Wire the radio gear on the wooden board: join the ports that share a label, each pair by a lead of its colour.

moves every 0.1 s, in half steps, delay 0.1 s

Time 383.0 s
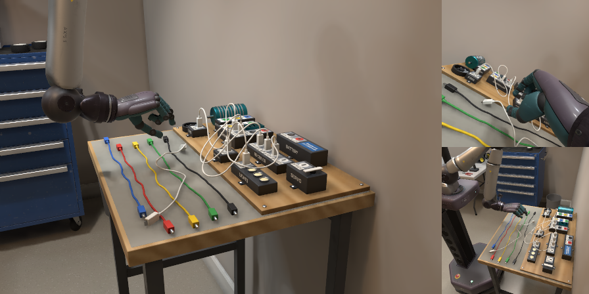C520 R467565482552579533572439533013t515527624i515567625m507544574r490540566l479539559e429458477

hold
R500498496500502500500
R500498498
hold
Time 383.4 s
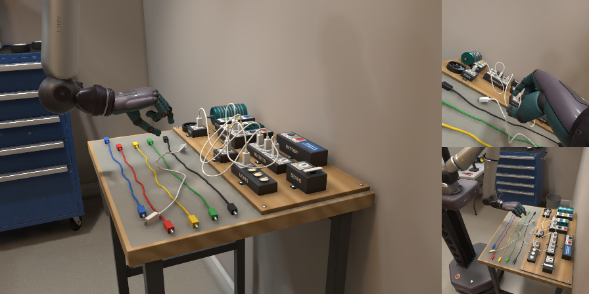C520 R467563481551581529574441532013t515527624i515567625m507544574r490540566l479539559e427454476

hold
R509502511497498512500t500503500i500497500
R520508525493498524500t501506499i501494499m500500497r500500498l500500498
R528510532488498537500t500502500i500498500m499500500r500500501l501500500
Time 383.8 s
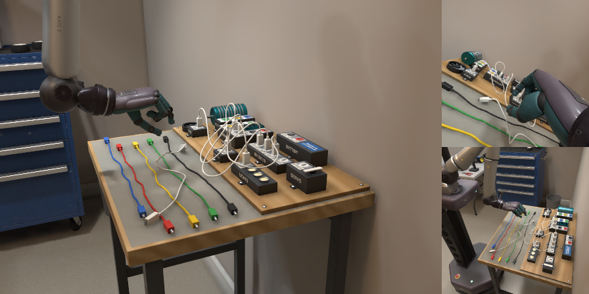C520 R468564482549582529576444532011t515528624i515565625m507544574r490540566l479539559e427454476

R528512534487496543500t500499500i500501500r500500501l500500501
R526510532487496547500m500500502
R526510530487498547500
R526512528487498547500
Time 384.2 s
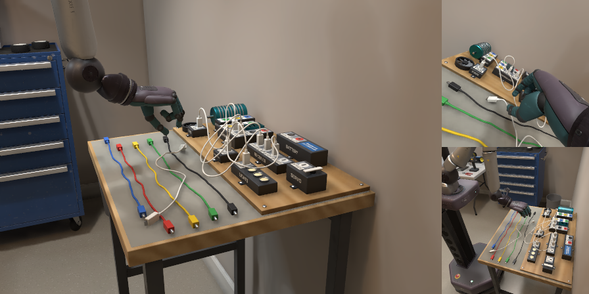C520 R472567487527593524586465537010t515529624i515565625m506544574r490540566l478539560e422444470

R526514528485498547500
R526518528485498547500
R526522528487500545500
R524526527488500537500
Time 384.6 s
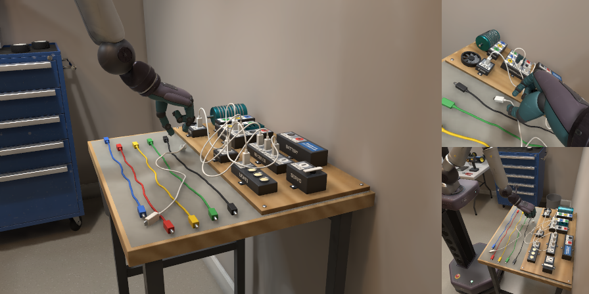C520 R475570493502599516591492540011t515529624i515565625m506544574r490540566l478539560e422439462

R521528523492500527500
R513520515
hold
hold
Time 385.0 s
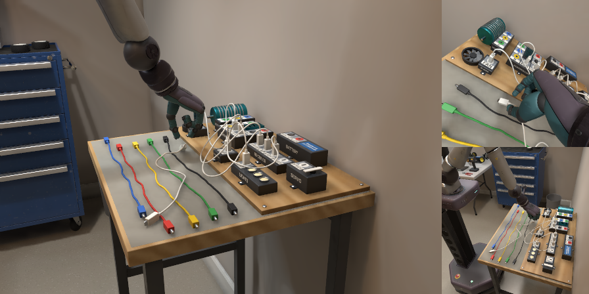C520 R478574496487598512592507540011t515529624i515565625m506544574r490540566l478539560e429441457

R498500498
hold
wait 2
R494516500498508498500
R490530501496512496500
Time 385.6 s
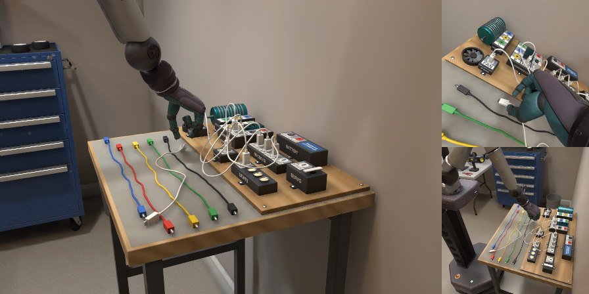C520 R478574496487598512592507539011t515529624i515565625m506544574r490540566l478539560e429442457

R490536503494512494500
R494532502
R496524500
R498516498
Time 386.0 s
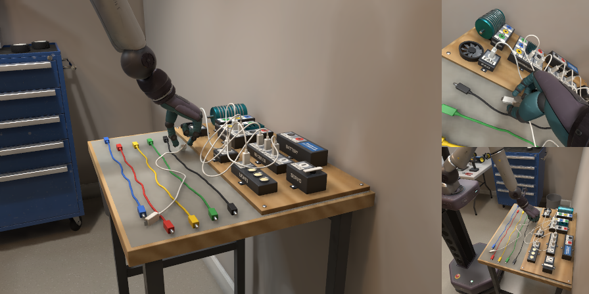C520 R477580497490599510594506534011t515529624i515565625m506544574r490540566l478539560e426446468

R498510498
hold
hold
Rt500505500i500496500
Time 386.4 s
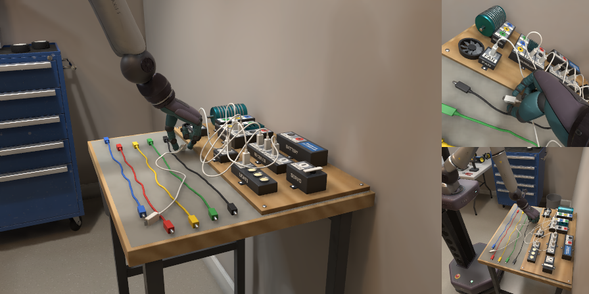C520 R476582497490599510594506534011t515529624i515565625m506544574r490540566l478539560e426447469

hold
Ri500496500
Rt500504500i501496500
Ri501496500
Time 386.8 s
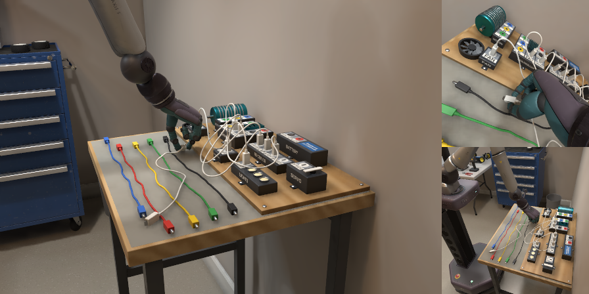C520 R477582497490599510594506534004t515533624i516561625m506544574r490540566l478539560e426447469

Rt500500499i500499500
Rt501508497i501492497m500500498r500500499l501500499
Rt502517494i503484493m500500497r500500497l501500497
Rt502522492i503479491m500500497
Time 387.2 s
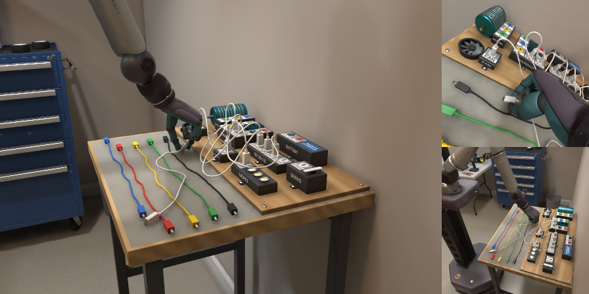C520 R477582497490599510594506534002t515534624i516559625m507544573r490540566l479539559e426447469

Ri503481492m500500497r500500497l501500497
Rm500500497r500500497
Rm500500497r500500497l500500498
Rm500500497r500500497l500500498
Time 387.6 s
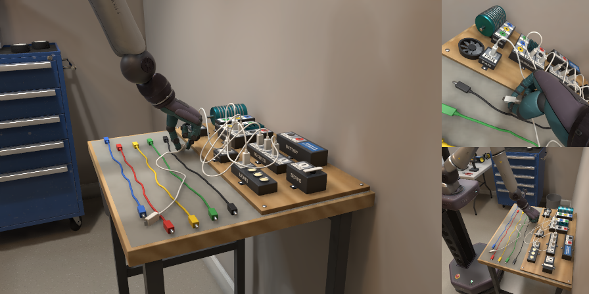C520 R476582497490599510594506534001t515535624i516558625m507544569r490540562l479539556e426447469

hold
Rt503520492m500500497r500501497l500501498
R500490498
R500478496m500500497l500501498
R503458490498500498500m500500497r499501498
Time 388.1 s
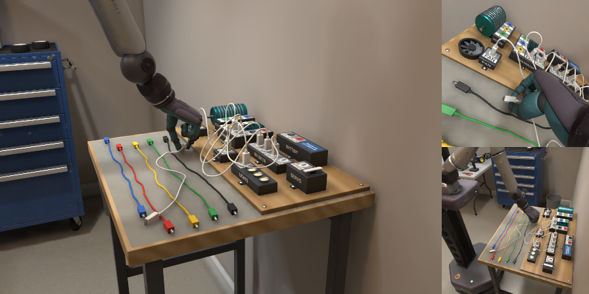C520 R477581497490599510594506534001t515535624i516558625m507544566r490541558l479540553e426447469

R509436479492498496500
R520422461484498493500
R530414440475496489500i503480492m500501500r500502499l500501499
R541418421469496488500
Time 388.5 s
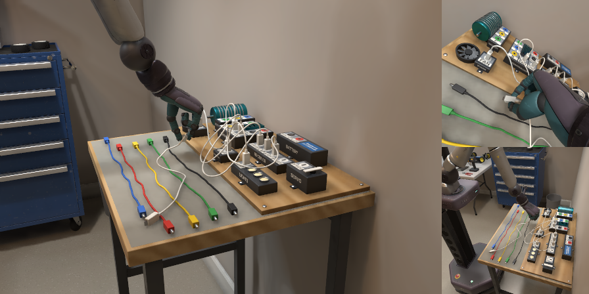C520 R478573494492600506594506534001t515536624i516558625m507544563r490542556l478541552e422441466

R549426409465496484500
R554436403461496482500
R560444400459496480500
R570450408459496480500
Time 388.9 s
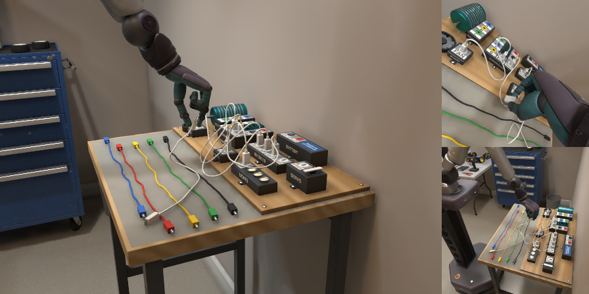C520 R486561480500599487593504535001t515536623i516559625m507545563r490543556l478542551e413434466

R581458417459496480500
R594466436457496481500
R608474457457498481500
R619486483457498479500
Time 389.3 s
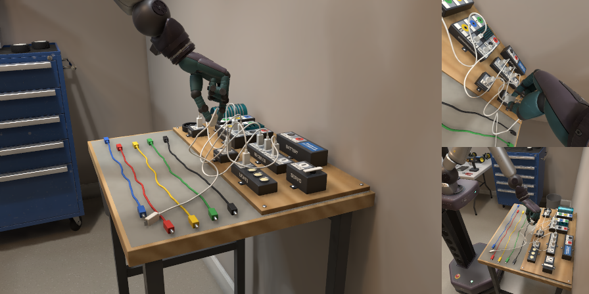C520 R499554466511593465593503537001t515536623i516559625m507545563r490543556l478542551e410437473

R625500506459496478500
R621524517461496480500
R611552515465496482500
R593572508469498484500
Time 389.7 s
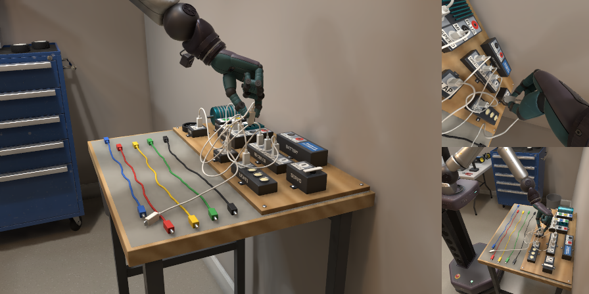C520 R521553464521579443593502537001t515536623i516559625m507545563r490543556l478542551e416460490

R568580500475498487500
R546574495483498491500
R527562490
R515544491
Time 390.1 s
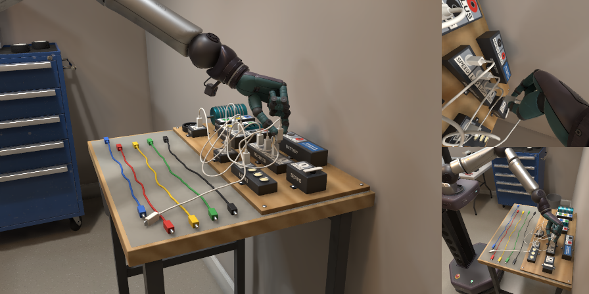C520 R532563464526570433593501538001t515536623i516559625m507545563r490543556l478542551e420477496

R506526494
hold
hold
hold
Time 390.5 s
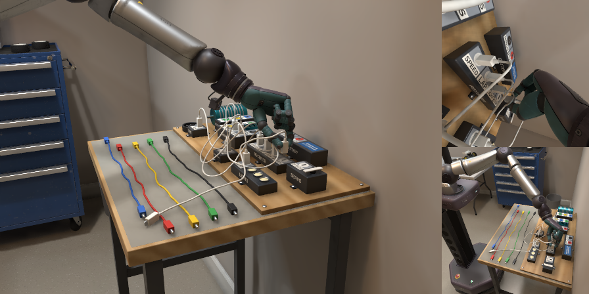C520 R534569463527568432592501538001t515536623i516559625m507545563r490543556l478542551e421484496

R500498498500500498500
hold
hold
hold
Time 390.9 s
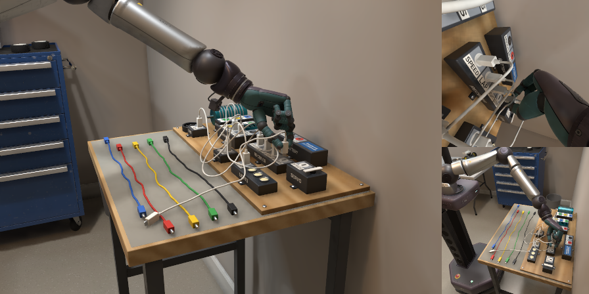C520 R534569463528568432592500538001t515536623i516559625m507545563r490543556l478542551e421485497

hold
hold
R500498496
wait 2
R500504494510500499500
R500508492518500499500
R499510490
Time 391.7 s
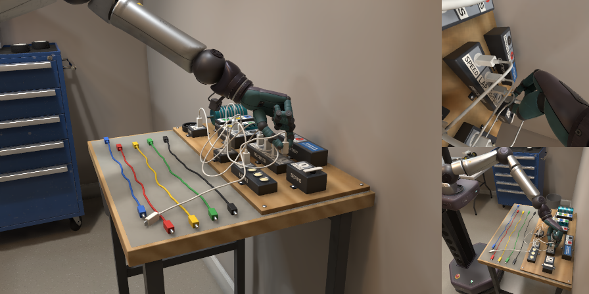C520 R534570463528569434592499538001t515536623i516559625m507545563r490543556l478542551e421485497

R498510492510500499500
R498510496
hold
R498504498502500500500
